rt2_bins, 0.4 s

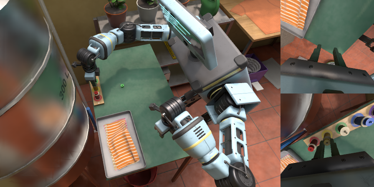R 655 -159 82, 0 0 -100, -24 -97 0, 20. L 380 272 164, 0 0 -100, -93 -36 0, 40. Base. Camera 588 579 983, -15 -54 -82, -96 27 0

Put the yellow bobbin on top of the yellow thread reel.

0 128 128 123 128 128 128 214 128 128 128 128 128 128 162 128 128 128
